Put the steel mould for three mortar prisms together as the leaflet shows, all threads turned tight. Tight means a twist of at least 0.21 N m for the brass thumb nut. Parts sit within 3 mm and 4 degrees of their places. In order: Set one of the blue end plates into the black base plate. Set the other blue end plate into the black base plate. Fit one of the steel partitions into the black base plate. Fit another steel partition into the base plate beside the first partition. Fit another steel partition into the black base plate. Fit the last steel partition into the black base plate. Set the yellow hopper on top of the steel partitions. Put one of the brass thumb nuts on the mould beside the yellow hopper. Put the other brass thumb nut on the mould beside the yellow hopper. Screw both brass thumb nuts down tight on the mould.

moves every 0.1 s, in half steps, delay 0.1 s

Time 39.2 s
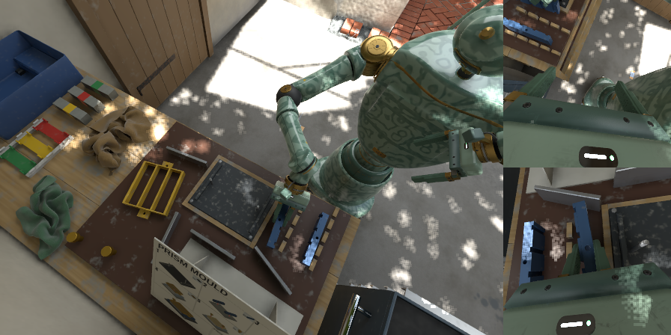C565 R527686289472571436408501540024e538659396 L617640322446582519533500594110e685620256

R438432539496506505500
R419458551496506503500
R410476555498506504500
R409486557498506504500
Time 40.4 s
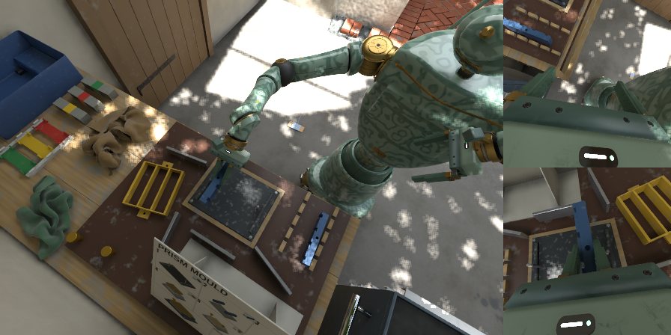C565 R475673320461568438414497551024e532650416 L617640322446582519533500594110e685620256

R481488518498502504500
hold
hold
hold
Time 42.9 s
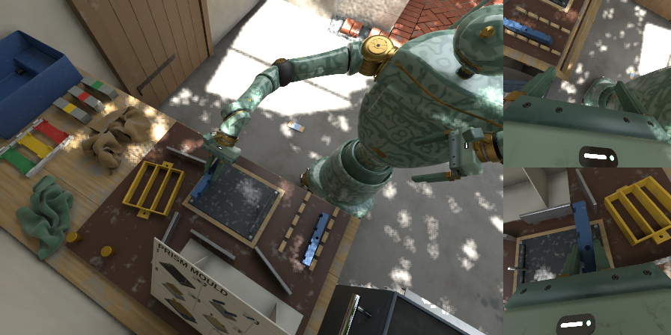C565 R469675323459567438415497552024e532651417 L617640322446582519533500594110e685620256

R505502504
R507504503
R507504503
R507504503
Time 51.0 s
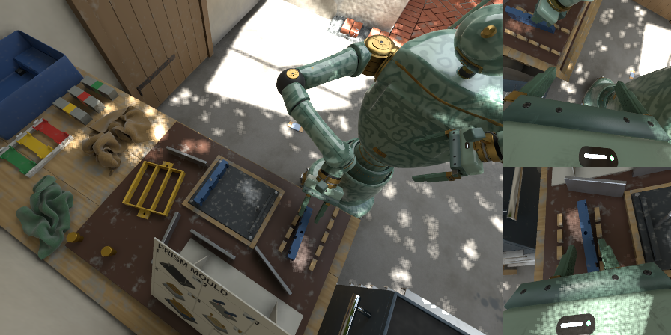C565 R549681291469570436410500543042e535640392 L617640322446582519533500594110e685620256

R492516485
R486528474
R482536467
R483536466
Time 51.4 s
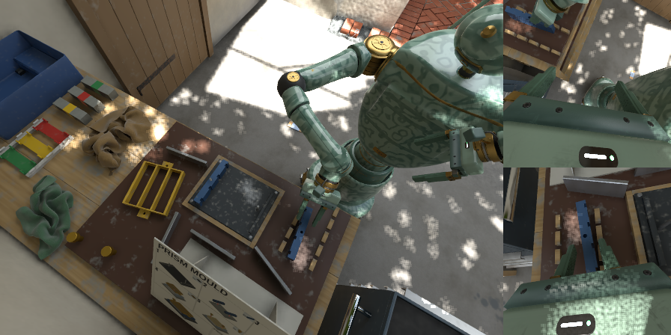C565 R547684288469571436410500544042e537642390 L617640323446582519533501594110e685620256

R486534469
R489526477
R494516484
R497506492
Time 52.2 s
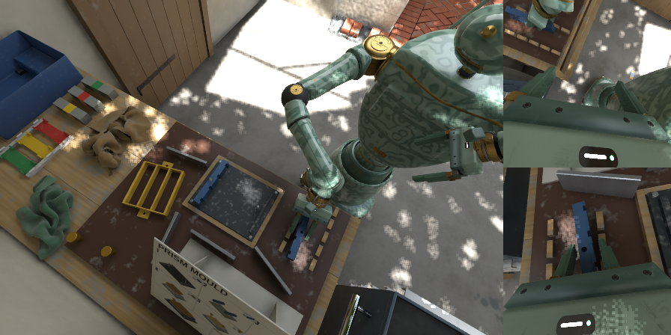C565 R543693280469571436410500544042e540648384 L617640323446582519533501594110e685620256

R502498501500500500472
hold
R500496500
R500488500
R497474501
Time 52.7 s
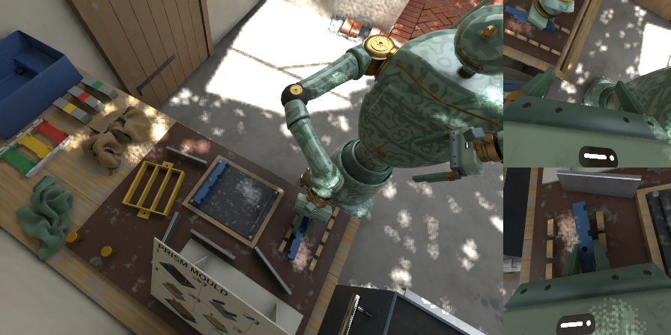C565 R543693280469570436410500543024e540648385 L617640322446582519533500594110e685620256

R490452507500502500500
R479432512
R452430526497500501500
R427440539499502502500
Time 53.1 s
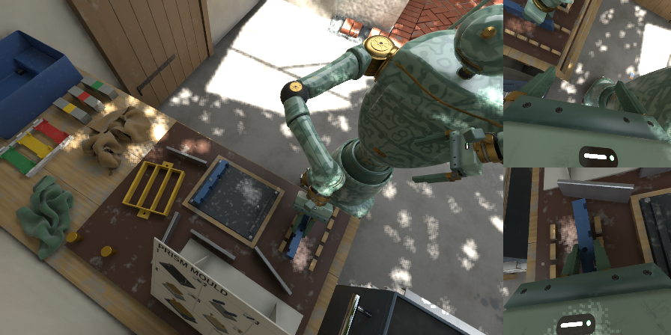C565 R542687281469571437411502545025e539644386 L617640322446582519533500594110e685620256

R422446543500504500500
R427440543498506499500
R427440543496506498500
R424450544499506497500e487476542
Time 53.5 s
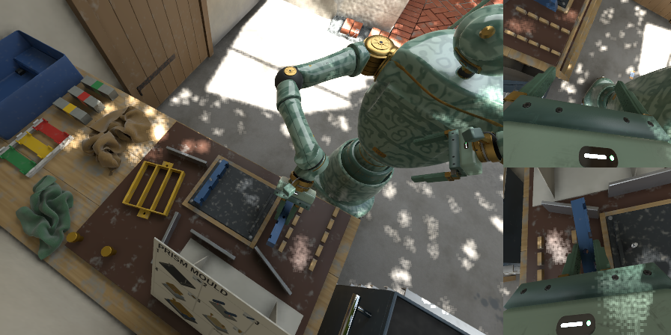C565 R526677289469572438412502547024e534639396 L617640322446582519533500594110e685620256

R428466541499506497500e490484535
R439478536498506499500e492492532
R462494524498504499500e494500517
R485504513e498504510
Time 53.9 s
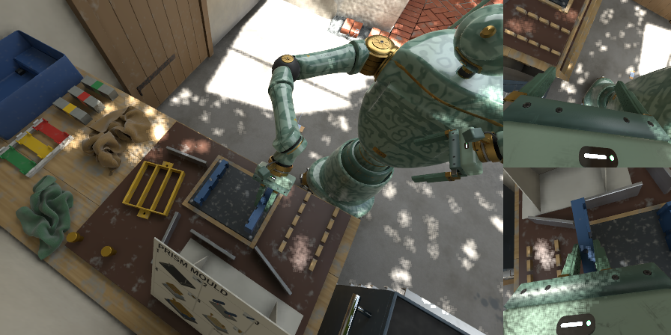C565 R510671298468573440414505551024e532636404 L617640322446582519533500594110e685620256

R497502505500502500500e499504502
hold
hold
R505490504497500501500
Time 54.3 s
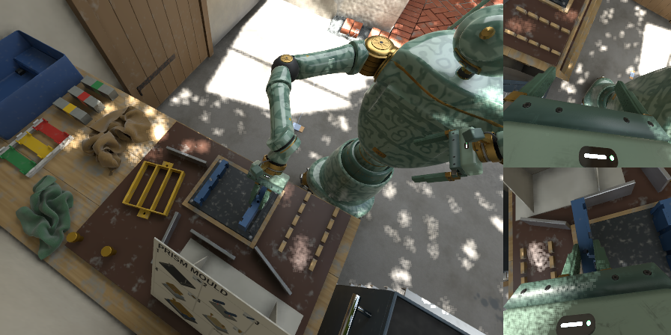C565 R507673299468574440415505552024e532637404 L617640322446582519533500594110e685620256

hold
R503492504
hold
hold
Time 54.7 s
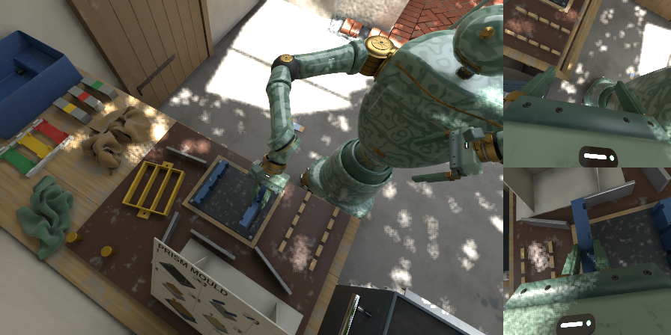C565 R507673299468573440415505552024e532637405 L617640322446582519533500594110e685620256

hold
hold
hold
R505488503
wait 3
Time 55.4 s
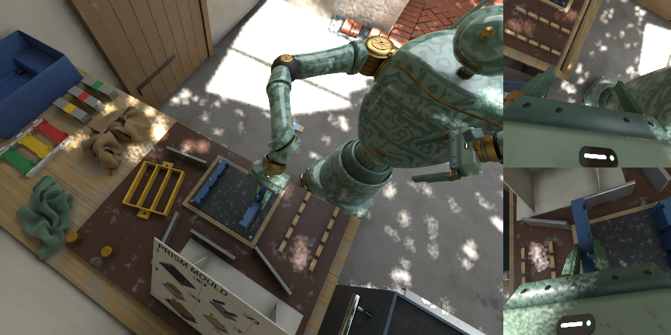C565 R508672299468573440415505552024e532637405 L617640322446582519533500594110e685620256

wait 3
R505490504503500499500
R505492504506498496500
R504494502512498493500
R501496503517500492500
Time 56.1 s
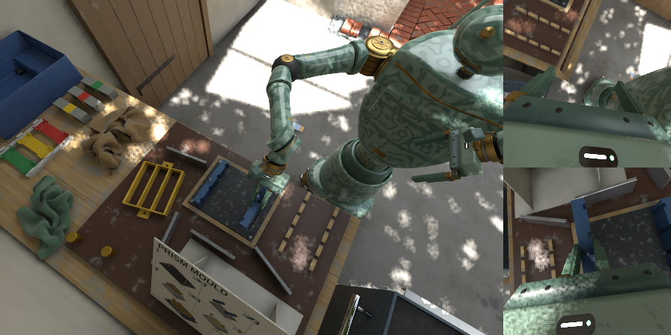C565 R508673299470577443414505551024e532636404 L617640322446582519533500594110e685620256

R502492501514500493500
R504490502509500495500
R503494504504500497500
R503500504
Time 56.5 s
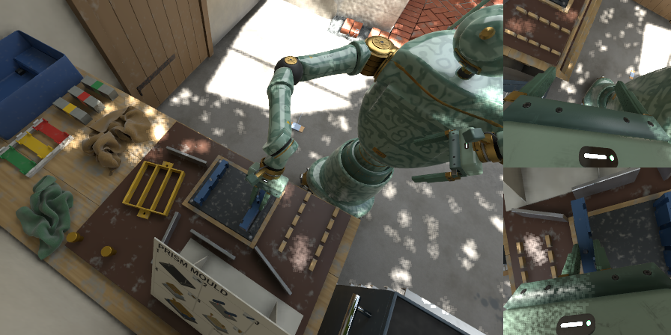C565 R508674299475584451414504551024e533633398 L617640322446582519533500594110e685620256

R503502504
R503502504
R501502503
R501502503500500500500
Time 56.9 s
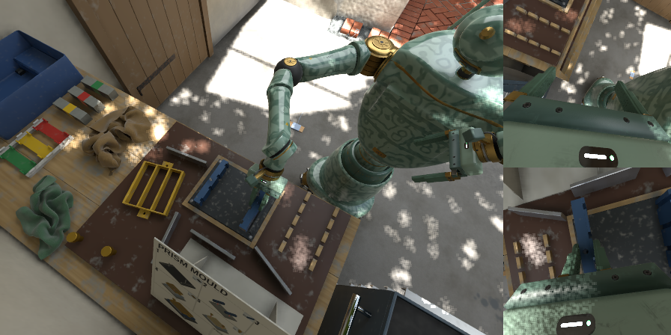C565 R508676299475584451414505552024e533634398 L617640322446582519533500594110e685620256

R501502503
R501504503
R501500503499500502500
hold
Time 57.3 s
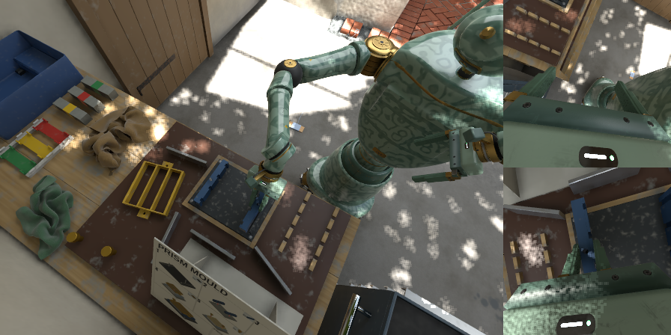C565 R508679299476584452414505551024e533636398 L617640322446582519533500594110e685620256

hold
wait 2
R503496504498500504500
R503502504498500508500
R505510504498500510500
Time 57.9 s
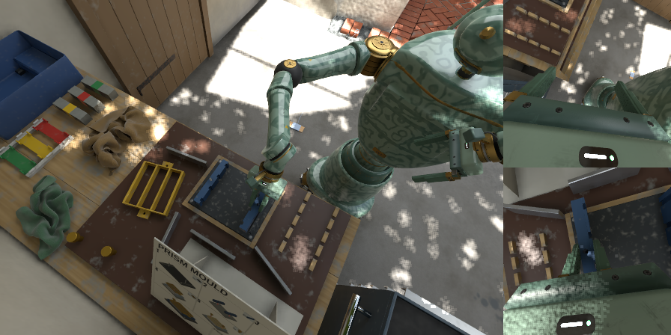C565 R508680299474583451414504551024e533636398 L617640322446582519533500594110e685620256

R505512504498500508500
R505516504498500504500
R503514504
R505512504
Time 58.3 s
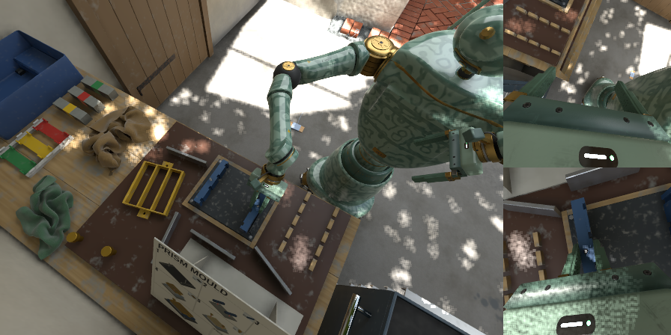C565 R508685299470582451414500552024e533639399 L617640322446582519533500594110e685620256

R505506504
R505504503
R505502503
hold
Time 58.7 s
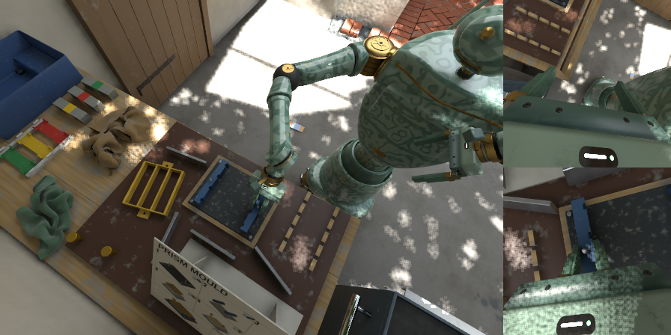C565 R508688299470582451414500552024e533641399 L617640322446582519533500594110e685620256

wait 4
R504500502500500500518 L504498502500500500460
L504498502500500500460
R504500502 L502498501500500500460
L500500500500500500460
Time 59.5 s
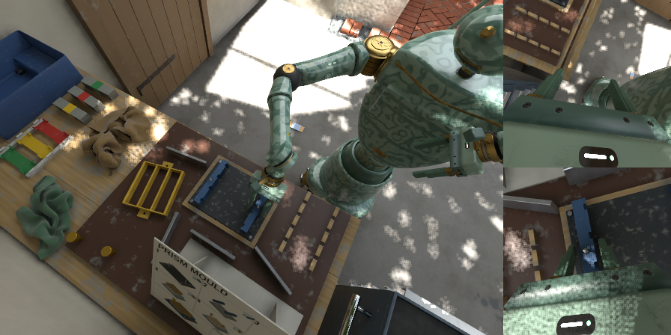C565 R509688299471582451414500551042e533641399 L617640323446582519533500594070e685620256

L499500502500500500465
L501498503
hold
hold
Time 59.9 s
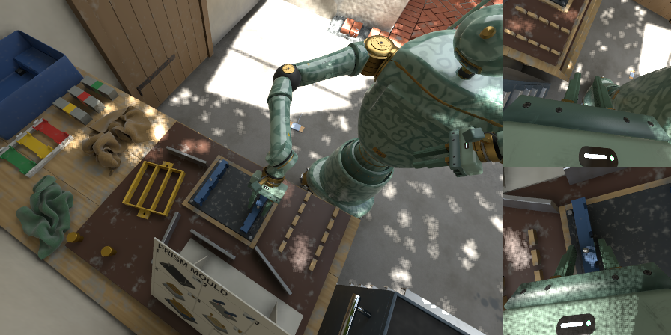C565 R509688299471582451414500552042e533641399 L617640323446582519533500594024e685620256

R502494505
R507484510
R512468521499498502500
R520450533497494501500
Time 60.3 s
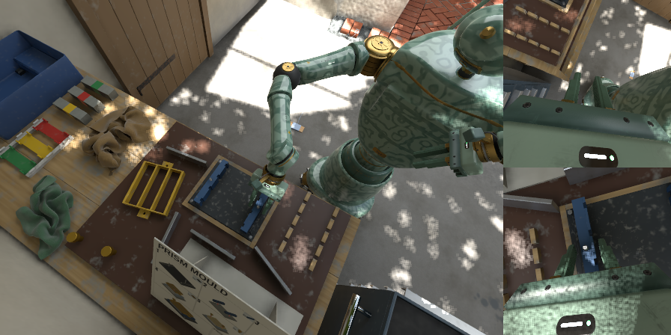C565 R510686301470582451414500551042e533640400 L617640323446582519533500594024e685620256

R525442547496488500500
R528448557493476501500e489476581
R530452565491468500500
R529456566491466500500
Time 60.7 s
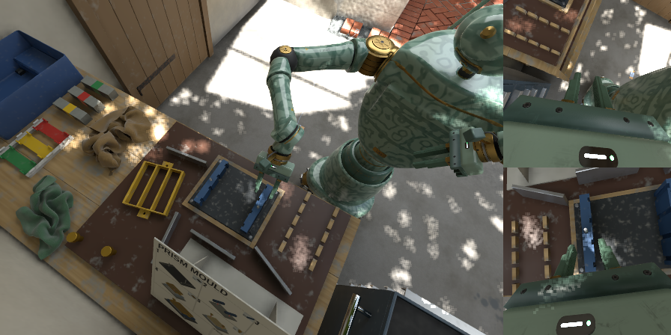C565 R515675312476579444408501540042e530635413 L617640322446582519533500594024e685620256

R530456565490466502500
R530456565488464501500
R529456566488464501500
R529458566488466501500
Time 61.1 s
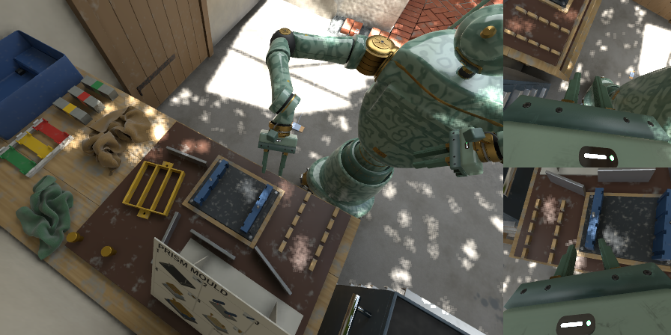C565 R521666326491574433401501515042e531634432 L617640323446582519533500594024e685620256

R529460562488466501500
R526462558491468500500
R520468547493476501500
R516478532496484500500
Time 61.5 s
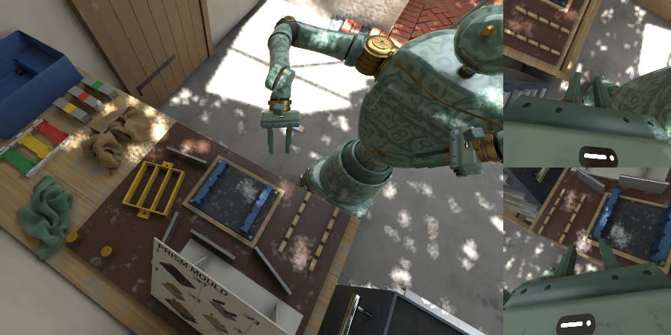C565 R527658339506569428400500491042e535634448 L617640323446582519533500594024e685620256

R509488518498490499500
R504494506498494499500
hold
hold
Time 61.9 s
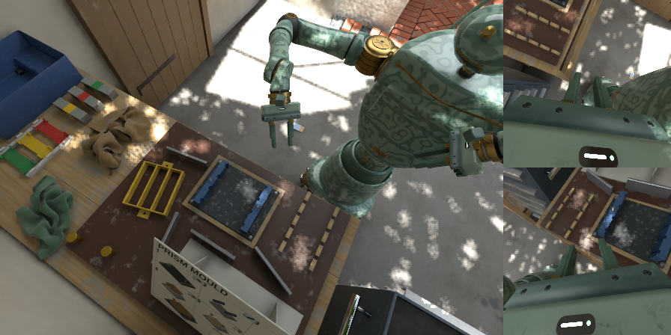C565 R528656342511567427401499485042e537634452 L617640323446582519533500594024e685620256

hold
hold
R500500500 L502498501
R498502499
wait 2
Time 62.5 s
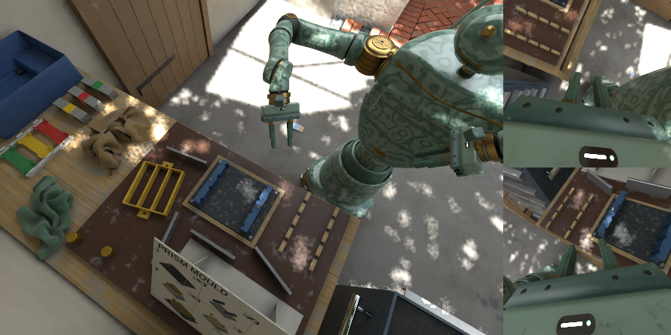C565 R528656342511567427401500485042e537634452 L617639323446582519533500594024e685620256

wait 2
L497494501501498503500
L488486503506494507500
L480478506510492511500e502496501
L471468506515488516500e504492502
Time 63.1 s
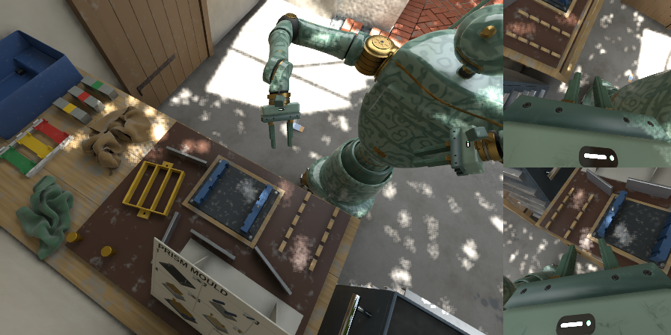C565 R528656342511567427401500485042e537634452 L615637323443580519531499595024e685620256

L464456507518486522500e506492501
L456442508522484528500e502494501
L452428508525484532500e504490500
L451416510530486536500e503488504
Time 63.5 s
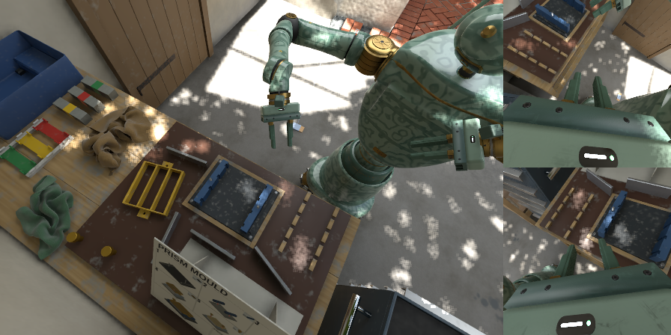C565 R528656342511567427401500485042e537634452 L606627324428565523521489597024e685618257

L453402511532488539500e506488501
Re499504497 L457386511536492546500e505488503
L466370515536498550500e508484502
L480358519535504554500e510484502
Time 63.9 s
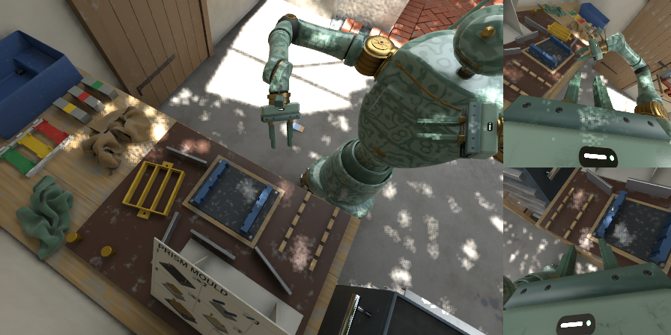C565 R528656342511567427401500485042e537634452 L596604327410533530520471593024e686615258

L495352524534512555500e507486503
L512350530531520556500e505486504
L533354538527528557500e509484504
L557364549517536554500e506484505
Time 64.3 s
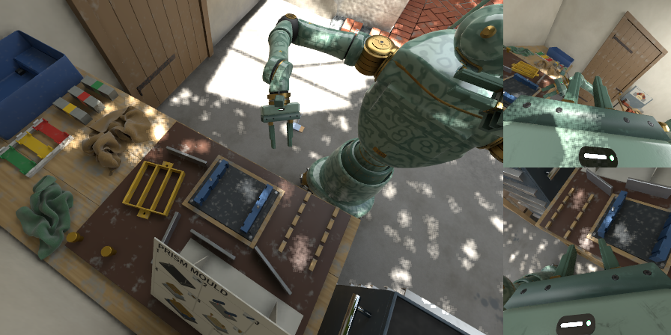C565 R528656342511567427401500485042e537634452 L597572333410487542544462581024e687610259

L574382554508542550500e507486503
L587406560497546545500e505486504
L595434566485548537500
L595466566475548530500e506484507
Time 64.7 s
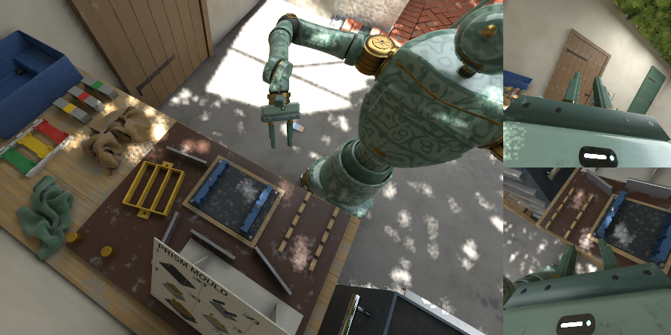C565 R528656342511567427401500485042e537634452 L613549345438460567577481561024e690605260

L590496562464544521500e503484508
L578526554453538511500e501484507
L564550543446530501500e505480509
L546570528442520493500e507480510
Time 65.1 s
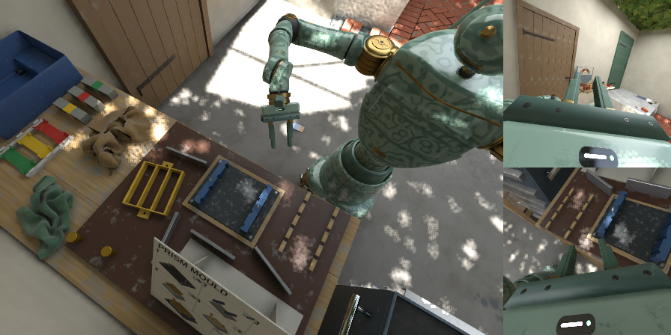C565 R528656342511567427401500485042e537634452 L631550358466478591593506536024e692601262

L528580506441510486500e508480511
L512582488440498481500e510480511
L501578470440486477500e510480511
L492572455444476474500e510480511
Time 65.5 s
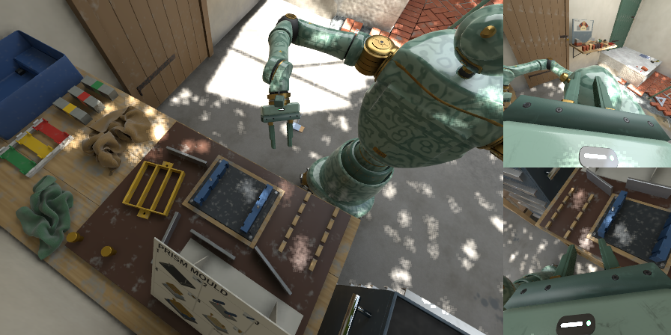C565 R528656342511567427401500485042e537634452 L636565358471517594596509528024e694597264

L486562440451466473500e512480512
L486552431456460471500e508482511
L487540428462456473500e507484510
L490528427469452477500e508484511
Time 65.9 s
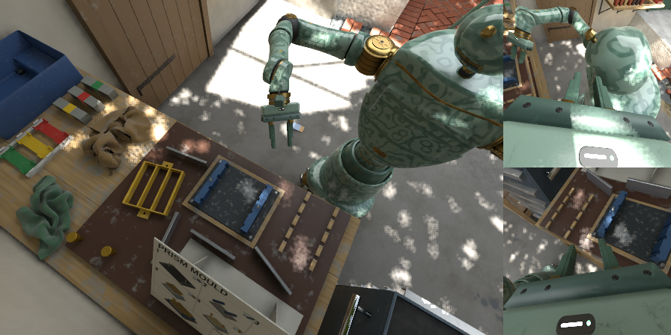C565 R528656342511567427401500485042e537634452 L633580344458559568586502551024e696594266

L494518429475450477500e508486511
L498512433481452480500e507486510
L499506440485456484500e507488508
L504500449490460489500e506490507
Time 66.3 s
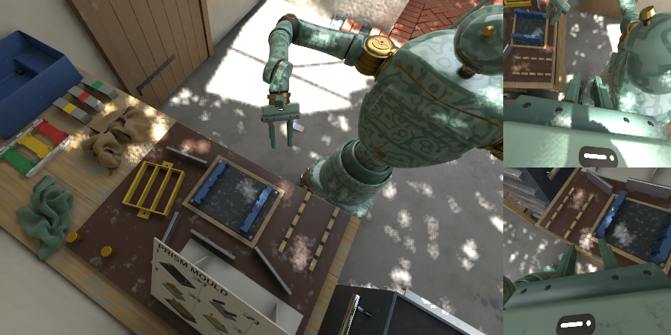C565 R528656342511567427401500485042e537634452 L632584328449576540562501579024e698591268

L506500459492464489500e504492506
L505498465495470491500e504492506
L506496474496476494500e505494504
L504498482497482496500e503496504
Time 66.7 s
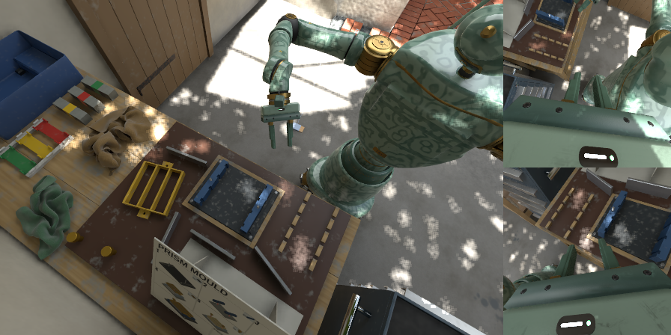C565 R528656342511567427401500485042e537634452 L633584319446581523540500592024e699590269

L502498490499490497500e501498503
hold
hold
L502500501
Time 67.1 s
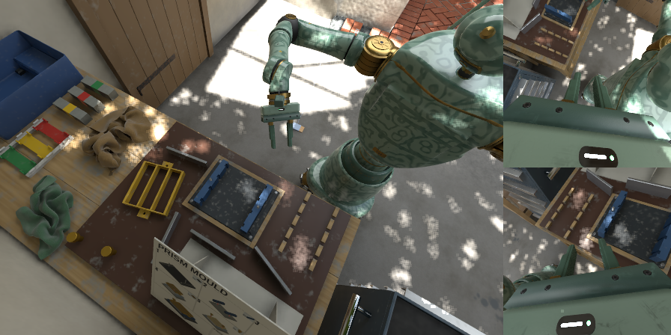C565 R528656342511567427401500485042e537634452 L633584317446582519534500594024e699589270

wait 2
L502506501
L502516501
L502536501
L502554501
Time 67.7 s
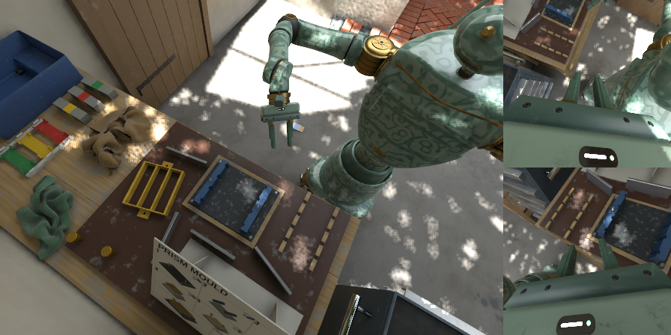C565 R528656342511567427401500485042e537634452 L634585317446582519534500594024e700590269

L502564501
L502566501
L502552501
L502534501
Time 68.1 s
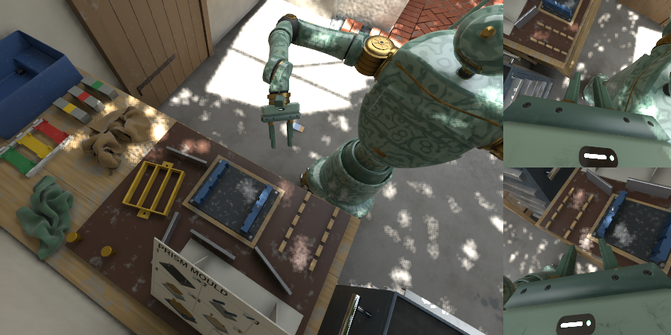C565 R528656342511567427401500485042e537634452 L633599317446582519534500594024e702598265

L501516503
L502506501
L502500501
hold
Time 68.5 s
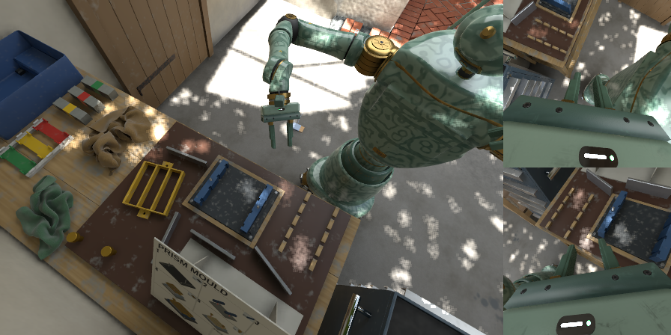C565 R528656342511567427401500485042e537634452 L633604317446582519534500594024e703601263

hold
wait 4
B502498500
B505496500
R499500502 B509494500
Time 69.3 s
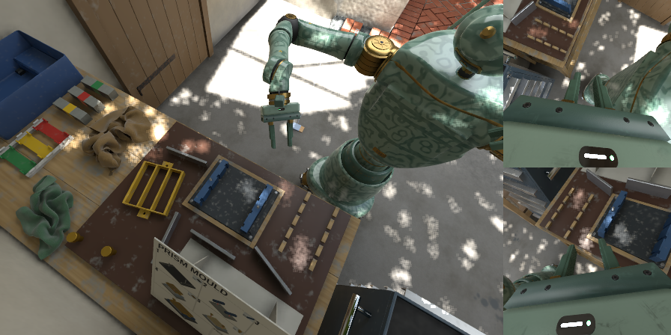C565 R528656342511567427401500485042e536634452 L633604317446582519534500594024e702601263

B512492500
B514490500
B517488500
B519486500
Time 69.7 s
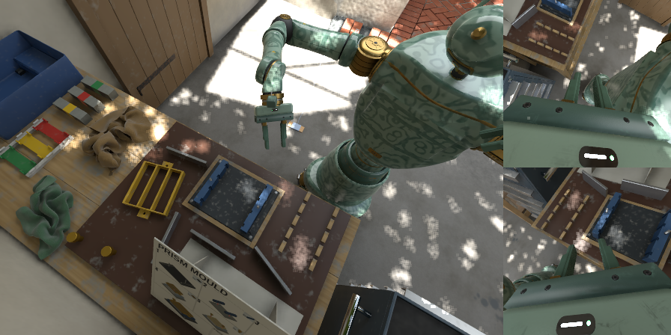C565 R522656341511567427401500485042e531634451 L627604316446582519534500594024e697601262

B521484500
B523483500
B525482500
B526481500
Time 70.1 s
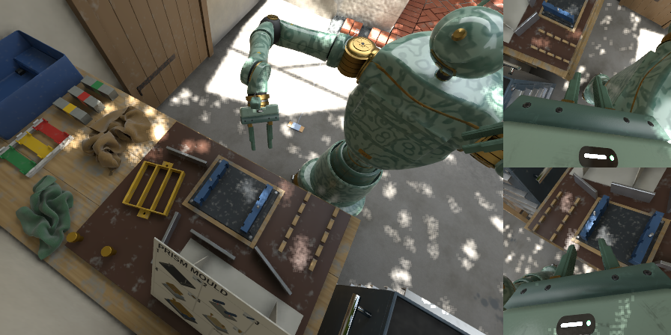C565 R511656340511567427401500485042e519634450 L616604315446582519534500594024e685601261

B527481500
B528481500
B528480500
B527480500
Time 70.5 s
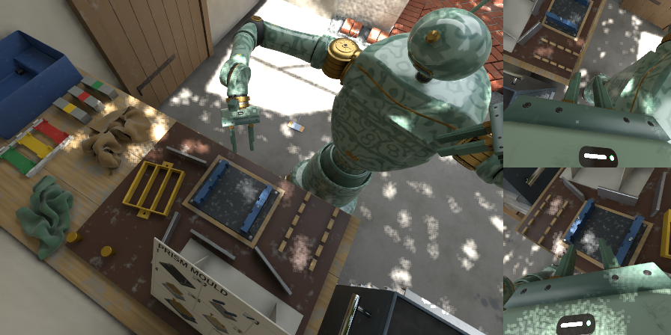C565 R496656338511567427401500485042e505634447 L602604313446582519534500594024e671601259

B526481500
B525482500
B524483500
B522484500
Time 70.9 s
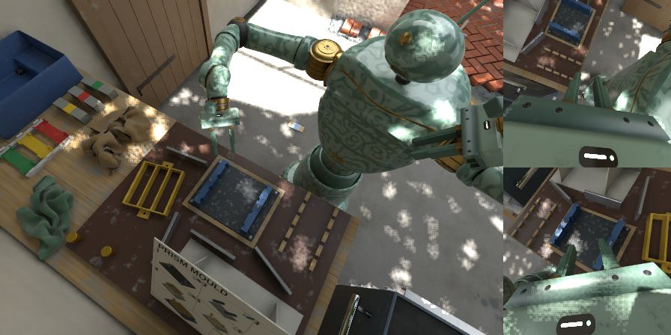C565 R482656336511567427401500485042e491634446 L587604311446582519534500594024e657601257

B520485500
B518487500
B516489500
B513491500
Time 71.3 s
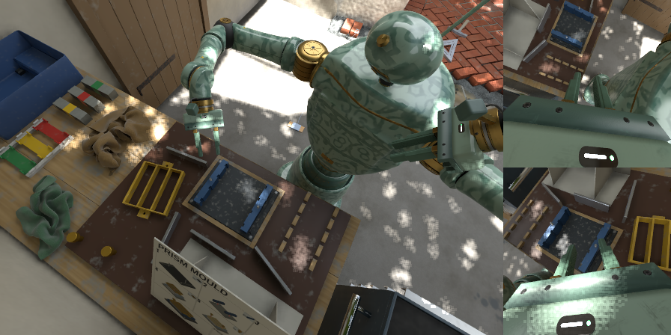C565 R471656334511567427401500485042e480634444 L576604309446582519534500594024e645601255

B509493500
B506495500
hold
hold
